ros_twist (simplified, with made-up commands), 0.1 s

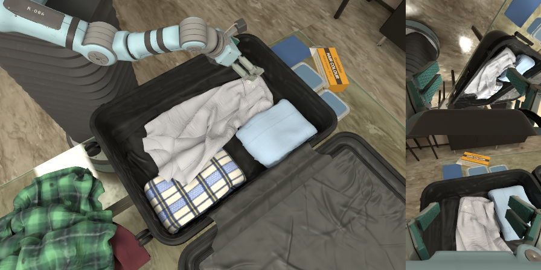R 671 -57 256, 61 43 -66, 57 -82 -1, 120. L 546 229 226, 15 -41 -90, 93 -25 27, 120. Camera 625 -614 858, -5 43 -90, 98 19 3

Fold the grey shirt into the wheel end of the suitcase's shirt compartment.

right_twist: {linear: {x: -0.005, y: 0.017, z: 0.007}, angular: {x: -0.01, y: -0.05, z: 0.06}}
right_gripper: {position: 0.120}
left_twist: {linear: {x: 0.000, y: 0.000, z: 0.000}, angular: {x: 0.00, y: 0.00, z: 0.00}}
left_gripper: {position: 0.120}
